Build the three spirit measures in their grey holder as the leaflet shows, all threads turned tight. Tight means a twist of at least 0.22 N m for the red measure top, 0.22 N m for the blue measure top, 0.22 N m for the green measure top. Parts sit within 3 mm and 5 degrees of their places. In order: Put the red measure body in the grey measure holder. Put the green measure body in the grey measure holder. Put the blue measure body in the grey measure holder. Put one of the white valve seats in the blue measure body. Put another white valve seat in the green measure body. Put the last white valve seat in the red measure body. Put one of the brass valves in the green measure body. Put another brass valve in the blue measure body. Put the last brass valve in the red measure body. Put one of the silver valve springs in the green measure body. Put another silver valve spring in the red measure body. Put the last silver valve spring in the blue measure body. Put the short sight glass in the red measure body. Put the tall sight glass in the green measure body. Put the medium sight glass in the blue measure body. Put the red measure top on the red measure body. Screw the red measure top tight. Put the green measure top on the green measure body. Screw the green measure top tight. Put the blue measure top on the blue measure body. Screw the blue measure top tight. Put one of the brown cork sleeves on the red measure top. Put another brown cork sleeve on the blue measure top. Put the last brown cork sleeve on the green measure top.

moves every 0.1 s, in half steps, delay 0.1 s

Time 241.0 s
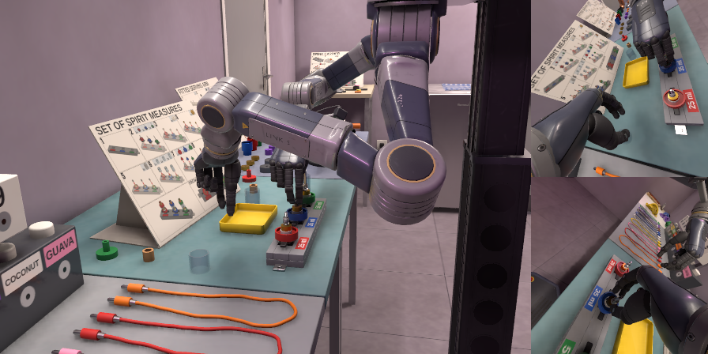C516 R515584513500600500475500403020t515529624i524564626m507565625r490540565l478539559e537537614 L479577473500600500524500403041t515481624i523425625m507425625r490460566l478460559e544548410

R501458512 L462532496500520502500
R501466528500502500500 L456540494500522502500
R501474550500504500500 L456542496500522500500
R500478570500506500500 L464538498500522500500
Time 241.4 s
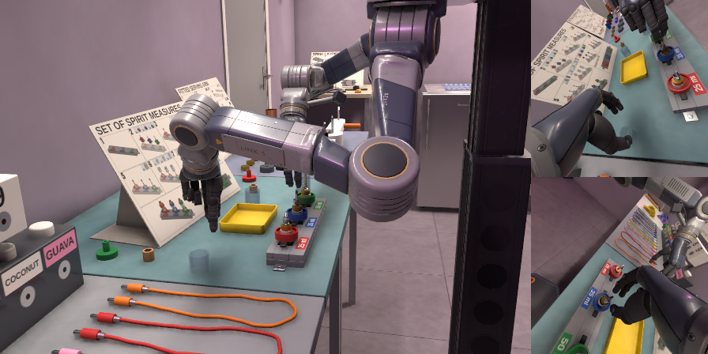C516 R515577516500600500474500403020t515529624i524564626m507565625r490540566l478539559e537534617 L471584472500600500510500401052t515487624i523420625m507420625r490460566l478460559e537547412

R498482586500508500500 L476532501500522502500
R499488596500510500500e579482564 L488526501498518502500
R501492600500512500500 L496520500498512502500
R501496600500512500500 L500512500
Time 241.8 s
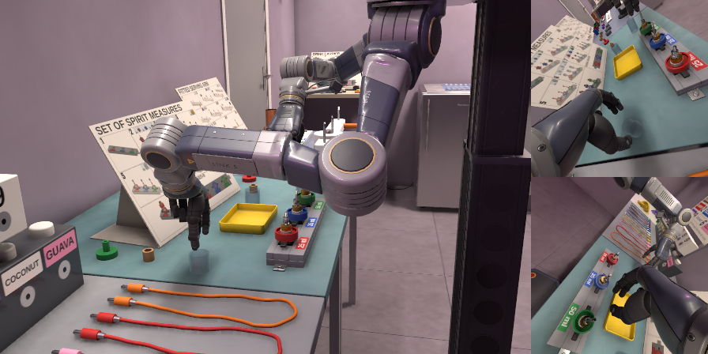C516 R514573537500600500467500406020t515529624i524564626m507565625r490540566l478539559e557530633 L464592472500600500493500400052t515487624i523420625m507420625r490460566l478460559e529546416

R501500598502512500500 L502506500
R501500598502514500500e592488529
R501502598500516500500e591486521 L502500500
R501502600500516498500
